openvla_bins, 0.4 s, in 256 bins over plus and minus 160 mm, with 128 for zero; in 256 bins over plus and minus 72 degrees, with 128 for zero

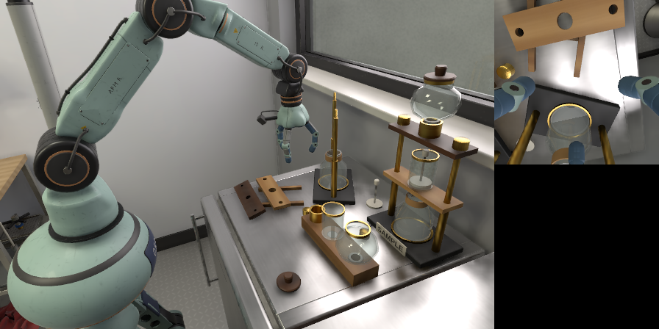R 145 -43 969, 13 87 48, 44 -49 75, 88, tips 0 -52 146, 45 26 146, -45 26 146. Base. Camera 589, -11 -87 -48

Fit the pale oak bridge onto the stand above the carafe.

76 168 153 127 115 120 159 128 128 128 128 128 128 128 128 128 128 128 128
